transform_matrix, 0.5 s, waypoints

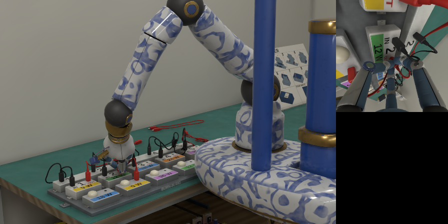R 355 290 60, 49 -36 -79, 71 -36 60, 1, tips 0 -2 142, 12 5 145, -10 2 145. Base. Camera -845 1216 599, 71 -66 -24, -69 -73 -2
matrix: 0.504 0.714 0.487 0.355 0.860 -0.359 -0.363 0.290 -0.084 0.601 -0.794 0.060; gripper: 0.001; thumb: 0.000 -0.002 0.142; index: 0.012 0.005 0.145; middle: -0.010 0.002 0.145
base: 0.000 0.000 0.000

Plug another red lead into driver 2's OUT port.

matrix: 0.503 0.716 0.484 0.355 0.860 -0.359 -0.363 0.290 -0.086 0.599 -0.796 0.059; gripper: 0.000; thumb: 0.000 -0.004 0.141; index: -0.001 -0.001 0.138; middle: 0.002 -0.001 0.138
